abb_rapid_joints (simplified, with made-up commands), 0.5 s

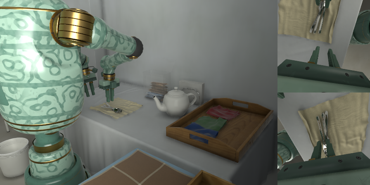R joints 79 -5 -108 72 103 -80 15, 413 80 65, -3 4 -100, 100 -3 -4, 17. L joints 46 57 -67 115 90 -83 -13, 379 221 79, 1 -25 -97, -100 0 -1, 28. Torso joints 348. Base. Camera -332 -884 495, 68 66 -31, 69 -72 -5
T_ROB_R: MoveAbsJ [79.5,-4.5,-107.8,72.3,103.3,-80.4,15.4], v10, fine, tool0;
T_ROB_R: g_MoveTo 16.5;
T_ROB_L: MoveAbsJ [46.2,56.9,-67.1,114.6,90.2,-83.3,-13.3], v10, fine, tool0;
T_ROB_L: g_MoveTo 28.4;
Set_torso [347.8];
Set_base [0.0,0.0,0.0];

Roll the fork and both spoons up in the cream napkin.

T_ROB_R: MoveAbsJ [81.2,0.3,-108.8,81.5,101.9,-80.1,19.7], v80, fine, tool0;
T_ROB_R: g_MoveTo 19.5;
T_ROB_L: MoveAbsJ [46.8,54.7,-69.2,115.7,87.3,-87.0,-7.6], v30, fine, tool0;
